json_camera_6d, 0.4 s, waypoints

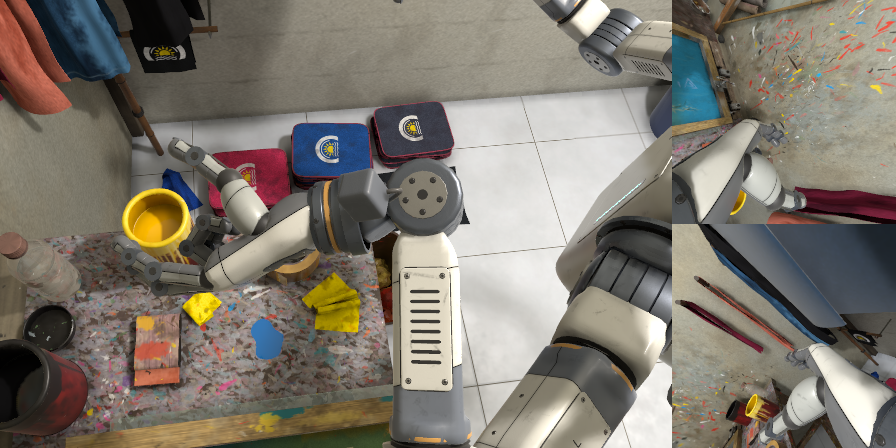R 45 -364 830, -58 77 -27, -81 -50 30, 96, tips 15 -12 123, 21 106 124, 4 106 125, -13 107 122, -28 104 102. L -150 -18 464, -85 -48 21, 47 -88 -6, 78, tips 15 0 124, 24 -90 126, 6 -94 125, -10 -40 66, -22 -39 60. Camera 1658, 5 -40 -91
{"right": {"position": [0.045, -0.364, 0.830], "rotation": [-0.094, -0.397, -0.913, -0.809, -0.504, 0.303], "gripper": 0.096, "thumb": [0.015, -0.012, 0.123], "index": [0.021, 0.106, 0.124], "middle": [0.004, 0.106, 0.125], "ring": [-0.013, 0.107, 0.122], "little": [-0.028, 0.104, 0.102]}, "left": {"position": [-0.150, -0.018, 0.464], "rotation": [-0.210, -0.051, -0.976, 0.475, -0.878, -0.056], "gripper": 0.078, "thumb": [0.015, 0.000, 0.124], "index": [0.024, -0.090, 0.126], "middle": [0.006, -0.094, 0.125], "ring": [-0.010, -0.040, 0.066], "little": [-0.022, -0.039, 0.060]}}

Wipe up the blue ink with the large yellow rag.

{"right": {"position": [0.044, -0.364, 0.830], "rotation": [-0.094, -0.397, -0.913, -0.809, -0.504, 0.303], "gripper": 0.096, "thumb": [0.015, -0.012, 0.123], "index": [0.021, 0.106, 0.124], "middle": [0.004, 0.106, 0.125], "ring": [-0.013, 0.107, 0.122], "little": [-0.028, 0.104, 0.102]}, "left": {"position": [-0.168, -0.030, 0.568], "rotation": [-0.579, 0.338, -0.742, 0.358, -0.712, -0.604], "gripper": 0.051, "thumb": [0.015, -0.019, 0.124], "index": [0.024, -0.080, 0.125], "middle": [0.006, -0.081, 0.124], "ring": [-0.010, -0.040, 0.066], "little": [-0.021, -0.040, 0.058]}}
